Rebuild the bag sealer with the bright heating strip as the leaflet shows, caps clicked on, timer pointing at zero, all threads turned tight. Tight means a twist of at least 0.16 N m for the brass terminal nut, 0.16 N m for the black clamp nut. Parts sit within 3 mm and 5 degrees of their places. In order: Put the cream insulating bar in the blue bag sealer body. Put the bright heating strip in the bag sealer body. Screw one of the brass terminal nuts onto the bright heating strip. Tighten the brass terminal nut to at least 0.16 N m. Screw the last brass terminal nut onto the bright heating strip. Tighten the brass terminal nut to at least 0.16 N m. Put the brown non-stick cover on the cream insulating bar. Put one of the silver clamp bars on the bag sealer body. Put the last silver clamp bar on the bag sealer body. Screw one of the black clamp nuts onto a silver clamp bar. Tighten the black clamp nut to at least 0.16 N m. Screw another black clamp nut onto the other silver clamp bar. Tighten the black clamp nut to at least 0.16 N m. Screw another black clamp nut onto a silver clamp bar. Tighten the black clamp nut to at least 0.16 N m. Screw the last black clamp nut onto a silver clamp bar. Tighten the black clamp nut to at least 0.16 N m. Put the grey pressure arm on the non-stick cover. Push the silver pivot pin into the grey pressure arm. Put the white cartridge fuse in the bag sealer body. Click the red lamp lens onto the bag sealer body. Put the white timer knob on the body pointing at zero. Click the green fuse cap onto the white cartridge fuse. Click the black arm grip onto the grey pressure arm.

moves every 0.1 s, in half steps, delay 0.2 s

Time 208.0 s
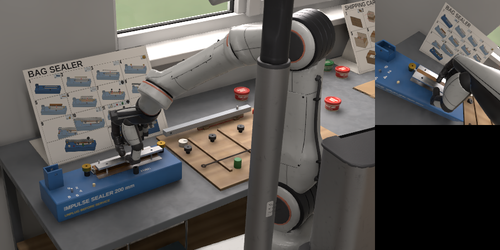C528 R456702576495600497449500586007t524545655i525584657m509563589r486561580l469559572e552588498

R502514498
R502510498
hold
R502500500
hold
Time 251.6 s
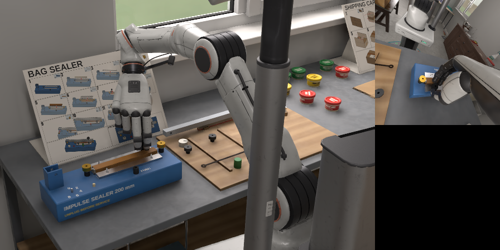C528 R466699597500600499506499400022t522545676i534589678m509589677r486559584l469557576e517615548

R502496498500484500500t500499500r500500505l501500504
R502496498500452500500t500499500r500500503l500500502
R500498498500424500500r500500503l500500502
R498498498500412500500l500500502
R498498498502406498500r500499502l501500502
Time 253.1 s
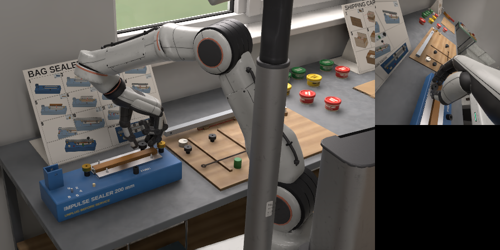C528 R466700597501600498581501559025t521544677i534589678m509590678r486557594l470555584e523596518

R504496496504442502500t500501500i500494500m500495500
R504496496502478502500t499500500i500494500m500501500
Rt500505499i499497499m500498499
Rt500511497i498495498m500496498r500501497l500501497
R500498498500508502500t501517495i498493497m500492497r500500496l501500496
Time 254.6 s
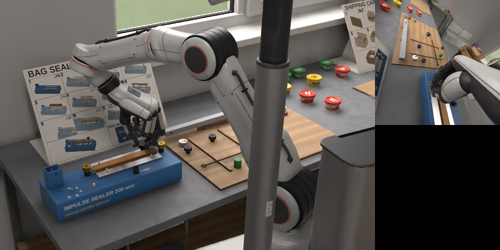C528 R466699597500600501598500480014t520549676i534583678m509585678r486558583l470558575e508612536

R504500502498602502500r500502498
R504498502498598502500
R504498500498592502500
R504498500500590502500t503512496m500494497r500502499
R504498500500562504500t501506499i499497499m500497499r500501500
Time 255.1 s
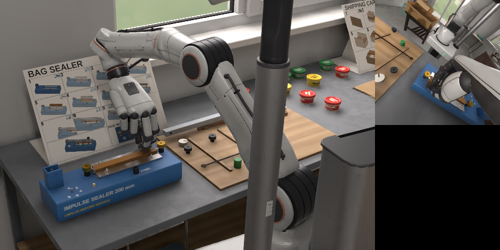C528 R466699597502600500533499406014t521549677i534584678m509584678r486560580l469559573e513618548

R502496500500528504500t500499500i500501500m500501500r500499500
R502498500m500501500
Rt501499500i500502500m500502500
Rt500498500i500502500m500502500
R502498500500500502500t500496500i500504500m500504500
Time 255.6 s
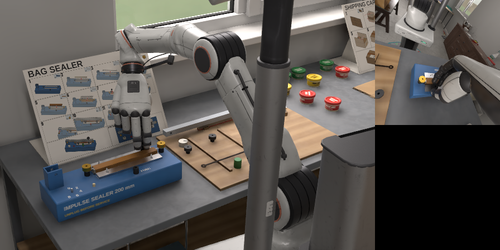C528 R466699597501600499506499400017t521547677i534586678m509586678r486559580l469559573e517615548

Ri500504500m500504500
Rm500502500
Rt501499500i500501500r500499503l501497503
Rr500498508l501497508
Rl500499506
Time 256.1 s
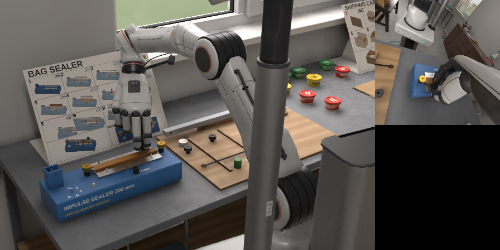C528 R466699598500600499506499400026t520543677i534590678m509590678r486559580l469559573e517615548

Rl500499504
Rr500500503l500500502
Rr500500503l501500502
R502498498500498500500r500500503l501500502
R502498498500474500500r500500503l501500502
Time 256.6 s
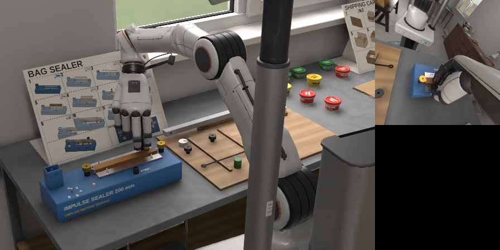C528 R466699598500600499506499400025t521543677i534590678m509590678r486557589l469556581e517615548

R502496498500438500500r500500503l500500503
R500498498500416500500r500500503l500500502
R498500498500408498500
R498500498500406498500
R500500496502402498500
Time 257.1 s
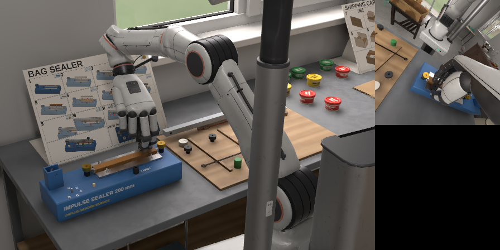C528 R466699598499600499565500424026t521543677i534590678m509590678r486557594l470556584e511617546

R502498496502400498500
R502496496502400498500
R500498496502402492500
R498502496503398484500t500501500
R498502496505400484500t500505500i499495500m500495500
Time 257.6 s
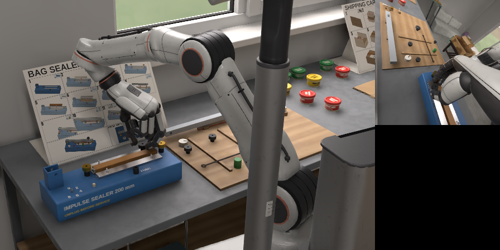C528 R466699597501600499600499498026t521543677i534590678m509590678r486557594l470556584e510608531

R500498494504402492500
R502496494502426498500t500505500i500495500m500495500
R504496496502468502500t500499500i500495500m500495500
R502498498t500507498i500496499m500497499r500500499
Rt501518494i498492497m500493496r500500496l501500497
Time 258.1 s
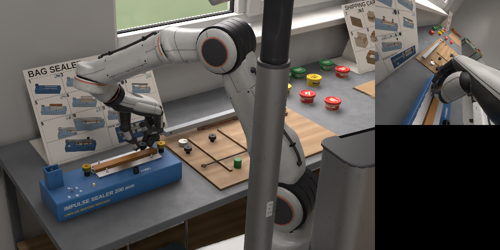C528 R466700597507600504577492563017t522546677i534584679m509584678r486557594l470556584e519598518

Rt503529490i498488495m500489494
R502498500500518500500t503529489i497487495m499487494r500500496l501501496
R502498502500548500500i497486495r500500496l501501496
R500498502500568500500m499487494r500500496
R502498502500574500500r500501496l500501497
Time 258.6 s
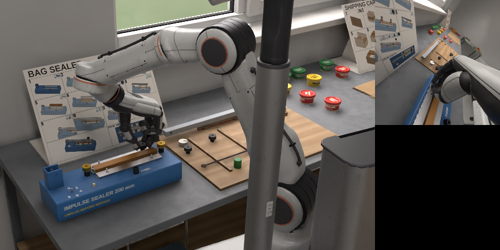C528 R465700597507600503590492543012t521550676i533584678m508584677r486557588l470557579e516601521

R502498502500572500500t503527490r499501496l500501497
R502498502498574500500
R504498502498574500500r499501496l500501497
R504498502498572500500
R504498500498552500500t505528490r500501497l500501497
